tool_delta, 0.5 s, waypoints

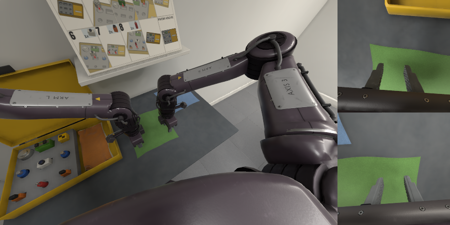R -6 548 324, 0 100 0, 50 0 -86, 40. L -155 549 237, 0 100 0, -51 0 86, 40. Base. Head -15 52. Camera 599, 0 79 61, 100 0 0

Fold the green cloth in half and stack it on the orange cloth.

R499446506500500498500 L502557506500500499500 B500500500 E501500
